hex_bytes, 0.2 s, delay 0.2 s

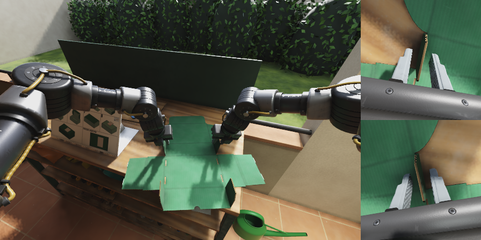R 176 537 504, -13 93 34, 99 12 4, 30. L -79 535 494, 10 93 35, 99 -12 4, 30. Base. Head 3 39. Camera 1455, 0 63 78, 100 0 0

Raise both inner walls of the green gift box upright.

72680278F800800800BA371780778E800800800BA3800800800800800
